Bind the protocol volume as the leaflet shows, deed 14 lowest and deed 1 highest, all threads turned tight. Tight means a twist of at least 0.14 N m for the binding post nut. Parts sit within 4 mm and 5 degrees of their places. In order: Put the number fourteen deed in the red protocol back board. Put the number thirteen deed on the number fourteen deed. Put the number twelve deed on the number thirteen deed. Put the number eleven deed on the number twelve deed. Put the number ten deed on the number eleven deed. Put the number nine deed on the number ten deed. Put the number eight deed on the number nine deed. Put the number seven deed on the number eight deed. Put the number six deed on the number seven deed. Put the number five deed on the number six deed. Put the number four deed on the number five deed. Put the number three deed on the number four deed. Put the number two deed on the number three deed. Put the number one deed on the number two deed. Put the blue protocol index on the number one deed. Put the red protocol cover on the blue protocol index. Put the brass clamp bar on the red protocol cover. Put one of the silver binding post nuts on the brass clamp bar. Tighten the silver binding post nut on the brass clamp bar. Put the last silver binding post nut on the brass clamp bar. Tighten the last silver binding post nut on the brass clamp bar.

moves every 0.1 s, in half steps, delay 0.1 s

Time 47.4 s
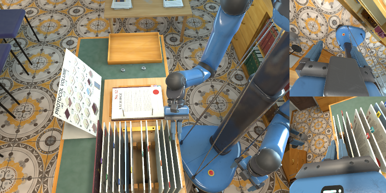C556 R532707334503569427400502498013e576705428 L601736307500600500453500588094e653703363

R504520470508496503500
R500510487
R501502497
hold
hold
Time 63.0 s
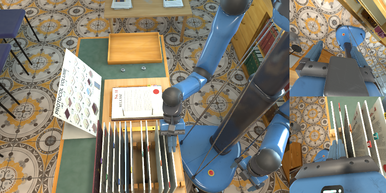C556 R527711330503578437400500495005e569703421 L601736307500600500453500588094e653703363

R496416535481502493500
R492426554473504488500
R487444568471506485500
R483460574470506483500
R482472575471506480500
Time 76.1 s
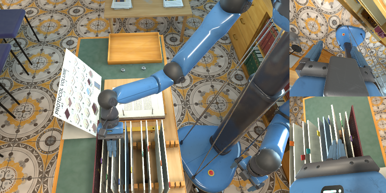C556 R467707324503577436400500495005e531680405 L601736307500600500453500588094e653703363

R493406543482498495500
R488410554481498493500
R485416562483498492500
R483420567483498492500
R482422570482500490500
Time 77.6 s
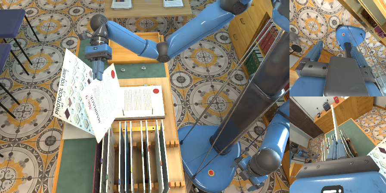C556 R454663384497536407407533515005e525684440 L601736307500600500453500588094e653703363

R510538564485524476500
R515542561485522476500
R520546561485522476500
R521548559484522474500
R524552557484522474500
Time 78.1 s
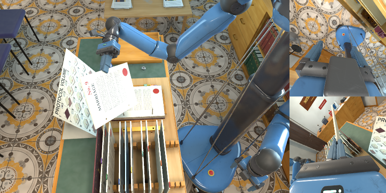C556 R457675402483525405422556529005e541695447 L601736307500600500453500588094e653703363

R526556556484520474500
R528558555484520474500
R529560553482520475500
R531560552482520475500
R532562551484520474500
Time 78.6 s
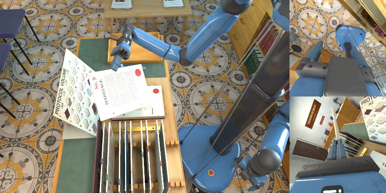C556 R464690416470516406442575532004e555701448 L601736307500600500453500588094e653703363

R532564551484520474500
R532564551483518473500
R534566550481518473500
R534568550481520473500
R534570550483518473500
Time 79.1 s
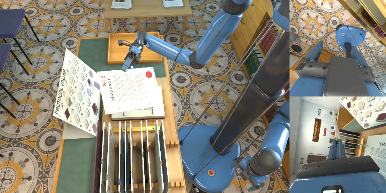C556 R474710432454510412472592525004e573705446 L601736307500600500453500588094e653703363

R533572548483518473500
R530572541485516476500
R527570534486514480500
R519562527489510485500
R512554516493506490500
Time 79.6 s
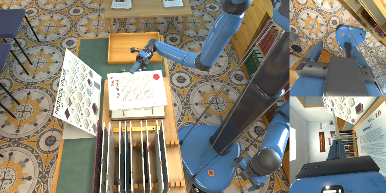C556 R482730443443510418496599515004e577706445 L601736307500600500453500588094e653703363

R506538508
R502524504
R500512500497500499500
hold
hold
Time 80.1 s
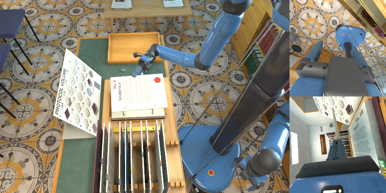C556 R483738445442510419499599513004e576706446 L601736307500600500453500588094e653703363

hold
R499500503497506499500
R498502505497510499500
R499502503
hold
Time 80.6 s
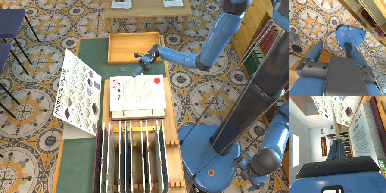C556 R483738446439510422500599512004e578706445 L601736307500600500453500588094e653703363

R502504499498500501500
R502510499
R500514500
R500512500
R500506500
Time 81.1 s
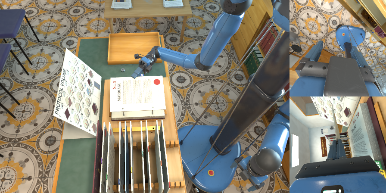C556 R483741446439510422500599512004e577706445 L601736307500600500453500588094e653703363

hold
hold
R502516499
R502536499
R500548500
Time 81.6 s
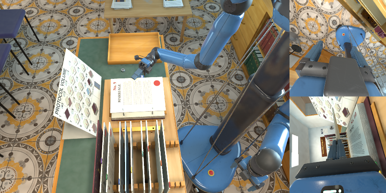C556 R483746446439509422500599512004e575706447 L601736307500600500453500588094e653703363

R500554500
R500544500
R500528500502500499522
R502512499
hold
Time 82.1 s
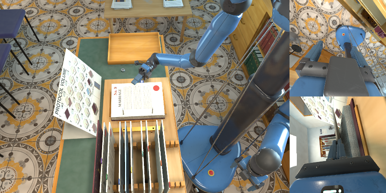C556 R483756446439510422500599514013e571705450 L601736307500600500453500588094e653703363

hold
R500500500
hold
hold
hold
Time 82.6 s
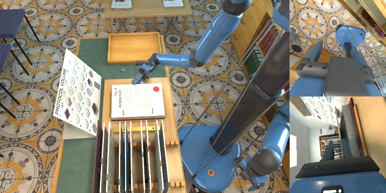C556 R483756446439510422500599513027e570705451 L601736307500600500453500588094e653703363

hold
R501498511
R500498524
R498498534
R499496536
R502478519503496503500
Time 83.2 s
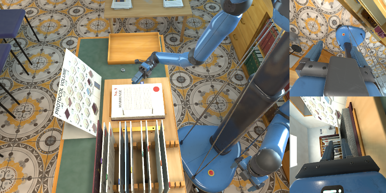C556 R483756451439510422500599513026e567704454 L601736307500600500453500588094e653703363

R505460496508492507487
R507450464511484515500
R513450441515480517500
R516454429518478520500
R516458424519476522500
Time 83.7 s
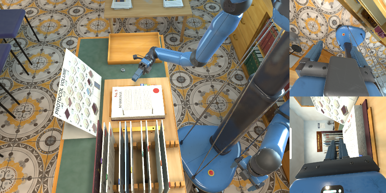C556 R485744444448513416487597523013e574706447 L601736307500600500453500588094e653703363

R514460425516476521500
R514462425516476521500
R514464425517476523500
R516464424517476523500
R516464424516476521500
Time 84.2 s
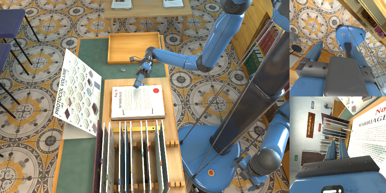C556 R488734422465519408461586533013e580706441 L601736307500600500453500588094e653703363

R514464425516478521500
R514464425517478523500
R515466427517476523500
R515466427517476523500
R513466428517478523500
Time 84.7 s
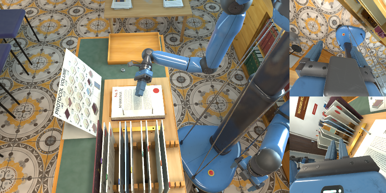C556 R493724401481530406437569535013e582706440 L601736307500600500453500588094e653703363

R512466426516478521500
R512466426516476521500
R513466428517476523500
R512466431517478523500
R512468431517478523500
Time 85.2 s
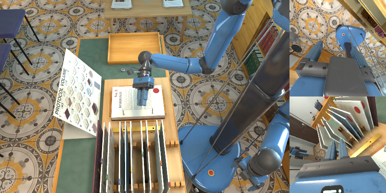C556 R496715381493543410417547529013e578706438 L601736307500600500453500588094e653703363

R512470431517478523500
R511472429515478524500
R511474429515478524500
R513478428515476524500
R512482426515476524500
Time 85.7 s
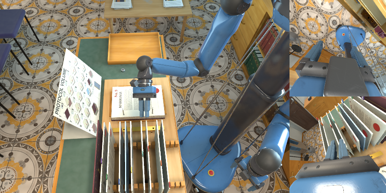C556 R499707361500556417404523515013e568705433 L601736307500600500453500588094e653703363

R510488422517478523500
R510496422516480521500
R509508428515482517500
R507518435513486514500
R505520454510492508500
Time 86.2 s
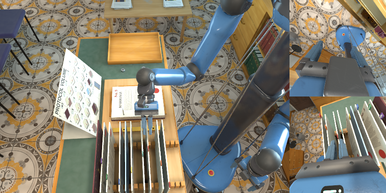C556 R502707340504569427400503497013e559701422 L601736307500600500453500588094e653703363

R503518472506498504500
R501510488503500501500
R501502497
hold
hold
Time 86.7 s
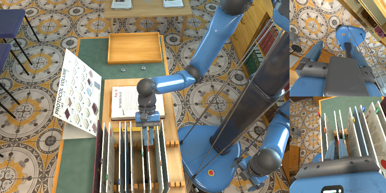C556 R503710334504572431400500495013e559701419 L601736307500600500453500588094e653703363

R498518501509500500500
R499536503516500501500
R499540503513500500500
R499538503509500500500
R501532502505500502500
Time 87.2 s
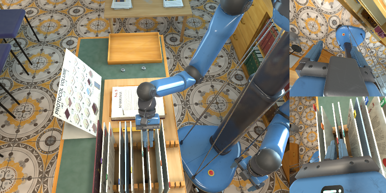C556 R502718335503578437400500495013e559700418 L601736307500600500453500588094e653703363

R501524502
R501512502
hold
hold
R500500500500502500487
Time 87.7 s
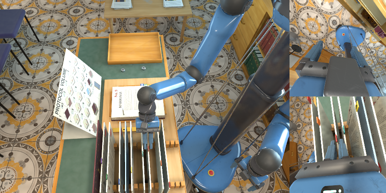C556 R502722335503579438400500495013e560701419 L601736307500600500453500588094e653703363

hold
hold
hold
hold
hold
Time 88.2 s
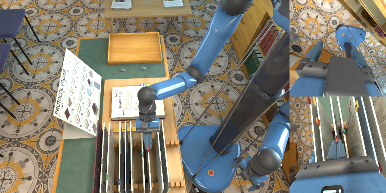C556 R502722335502579438400500496005e560701419 L601736307500600500453500588094e653703363

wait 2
R500488500
R500474500
R500454500
R501438502496500500500
R500422509491500500500
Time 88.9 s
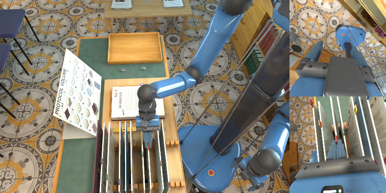C556 R502717335502579439400500496005e559700418 L601736307500600500453500588094e653703363

R499414518488500499500
R497416541480500496500
R495426566471500494500
R495446588468502493500
R492464598467504491500
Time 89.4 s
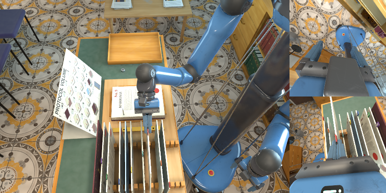C556 R502694346505566425400503496005e557701425 L601736307500600500453500588094e653703363

R492474603468506488500
R490480604467506486500
R488486603467508486500
R485492602469510486500
R487496601469512481500
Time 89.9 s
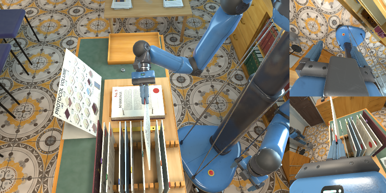C556 R499688375506540408401514500005e565704438 L601736307500600500453500588094e653703363

R488500598470514478500
R489506591474516477500
R489510582476516476500
R492514574478518475500
R496518568478518472500
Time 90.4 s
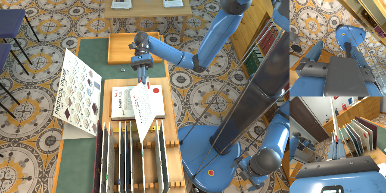C556 R496689400498515401406535507005e572706442 L601736307500600500453500588094e653703363

R498522563479518470500
R500526557481518469500
R502528552482518471500
R503530549484516470500
R502532547485516467500
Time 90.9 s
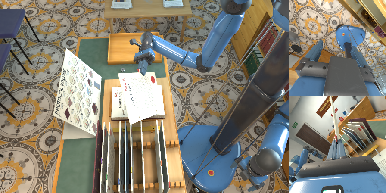C556 R496696416483501401422560514005e579706442 L601736307500600500453500588094e653703363

R500534544486518469500
R500536542488518468500
R499538540488518468500
R498540538488518468500
R497542537489518467500
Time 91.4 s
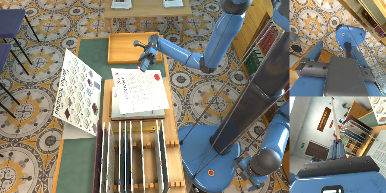C556 R496706429466497406447583517005e583707440 L601736307500600500453500588094e653703363

R497544537492518468500
R497544537490516469500
R497548537489518467500
R496552535490518469500
R497556532491516471500
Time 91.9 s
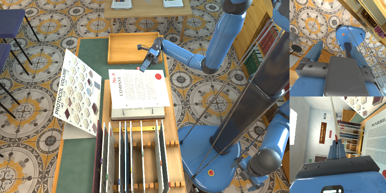C556 R495720439450503413478596516005e585707439 L601736307500600500453500588094e653703363

R496556528493514475500
R497556523495512480500
R499552516495508485500
R499540507
R499526503
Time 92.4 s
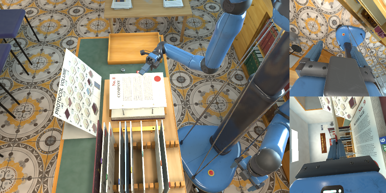C556 R494735445442510419499599513005e583707440 L601736307500600500453500588094e653703363

R500512500499500498500
hold
R502498499498500501500
hold
hold
R500500500
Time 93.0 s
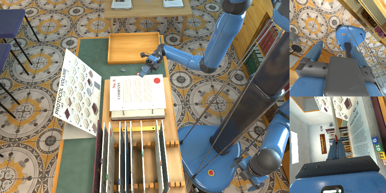C556 R494738446442510419500599513005e583706441 L601736307500600500453500588094e653703363

R500504500
R500508500496500502500
R500510500
R500512500
R502512499
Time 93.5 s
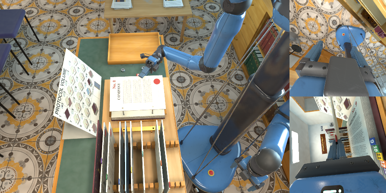C556 R494741446442509419499599512005e582706442 L601736307500600500453500588094e653703363

R503506501
R501500502
R500498500
hold
R500502500
R500516500
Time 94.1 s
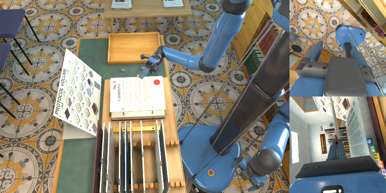C556 R494742446442509419499599512005e581706442 L601736307500600500453500588094e653703363

R500532500
R500546500
R500550500497500499500
R500540500
R502528499500500500515
